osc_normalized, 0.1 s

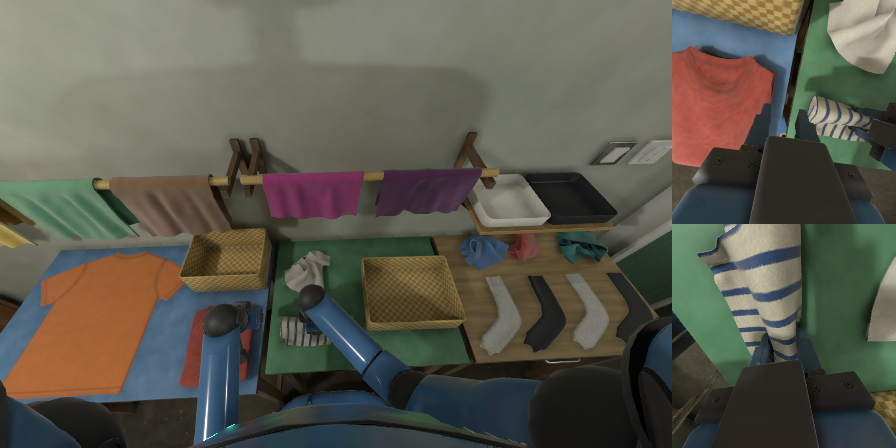R 379 46 797, -1 0 -100, 100 -4 -1, 34. L 379 233 897, 34 -1 -94, 0 -100 1, 37. Base. Head -3 52. Camera 105 -4 1685, 62 -3 -78, -5 -100 0

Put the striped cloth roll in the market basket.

[-0.004, 0.002, 0.004, 0.000, 0.000, 0.000, 0.39, 0.000, 0.000, 0.000, 0.000, 0.000, 0.000, 0.20, 0.000, 0.000, 0.000, 0.000, 0.000]
